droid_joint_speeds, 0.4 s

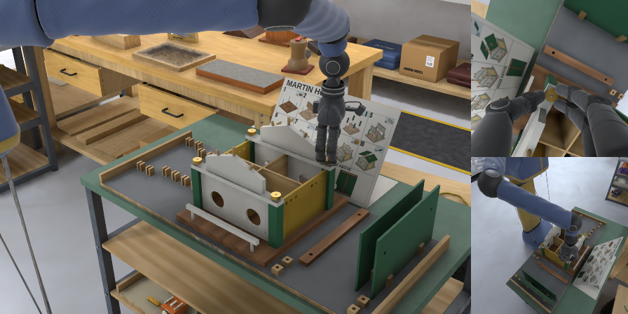R joints 93 44 -117 76 -67 7 -84, 870 -455 197, 0 -1 -100, -89 -46 1, 16, tips 0 -19 175, 15 19 177, -15 19 178. Torso joints 872. Base. Camera -241 -1313 968, 58 65 -49, 73 -68 -3

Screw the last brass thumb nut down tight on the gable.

[-0.16, 0.05, 0.30, -0.07, -0.17, -0.11, 1.78, 1.00, 0.000, 0.012, -0.006, 0.000, -0.010, -0.005, 0.000, -0.013, -0.005, 0.000, 0.000, 0.000, 0.000]
